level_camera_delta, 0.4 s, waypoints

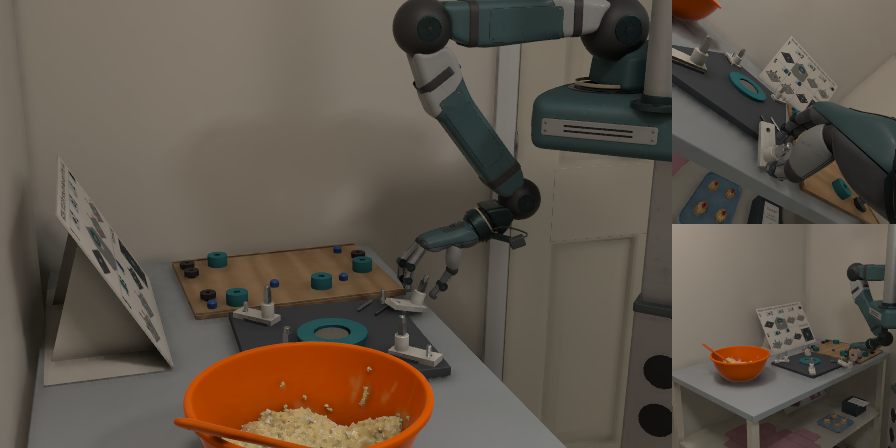R 152 559 1488, -35 93 -9, -92 -36 -13, 35, tips 15 22 124, 24 72 125, 7 72 125. Base. Camera 606, 0 28 96, 100 0 0

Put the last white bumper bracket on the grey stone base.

R496510500500501499499t500502500i500498500m500498500 B501500500
